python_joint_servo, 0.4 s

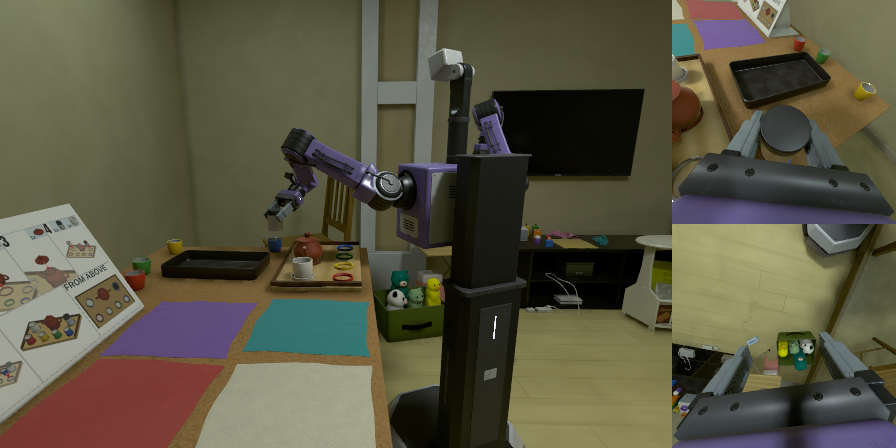R joints 151 0 -45 79 49 -96 -15, 474 -492 259, 0 0 -100, 0 100 0, 94. L joints 147 53 17 105 -37 -146 25, 393 523 137, -42 74 -53, 87 50 0, 58. Torso joints 677. Base. Camera -950 781 410, 91 -34 -22, -35 -94 -1
right.servo_j([2.640, -0.008, -0.780, 1.383, 0.863, -1.679, -0.266])
right.gripper.move(0.094)
left.servo_j([2.560, 0.924, 0.288, 1.833, -0.643, -2.554, 0.438])
left.gripper.move(0.058)
torso.move(0.677)
base.move(0.000, 0.000, 0.000)

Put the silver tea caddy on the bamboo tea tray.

right.servo_j([2.640, -0.007, -0.779, 1.383, 0.864, -1.680, -0.265])
left.servo_j([2.495, 0.569, 0.249, 1.823, -0.227, -2.365, 0.614])
left.gripper.move(0.052)
